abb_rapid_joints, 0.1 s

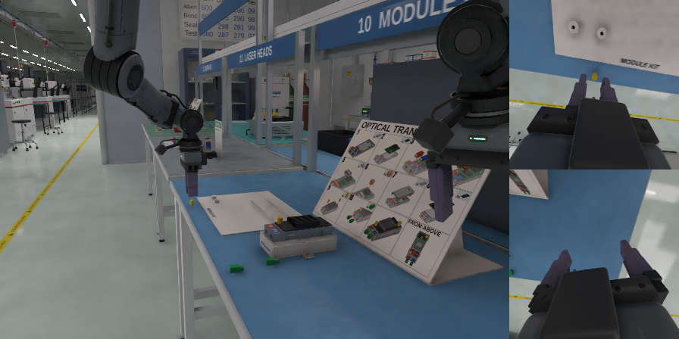R joints -28 35 -6 130 -63 -70 88, 258 -260 195, 26 -3 -97, 3 -100 4, 94. L joints -6 18 40 69 -53 -67 -8, 284 551 46, 0 -1 -100, -31 -95 1, 28. Torso joints 659. Base. Camera -209 -427 341, 58 78 -21, 80 -60 0
T_ROB_R: MoveAbsJ [-28.2,34.5,-6.1,129.9,-63.2,-69.6,88.3], vmax, fine, tool0;
T_ROB_R: g_MoveTo 94.0;
T_ROB_L: MoveAbsJ [-6.2,18.0,40.1,68.5,-53.0,-67.0,-7.6], vmax, fine, tool0;
T_ROB_L: g_MoveTo 28.5;
Set_torso [658.8];
Set_base [0.0,0.0,0.0];

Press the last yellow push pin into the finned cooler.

T_ROB_L: MoveAbsJ [-6.4,18.1,39.5,68.5,-52.3,-66.8,-7.7], vmax, fine, tool0;
Set_base [-0.2,0.1,0.0];
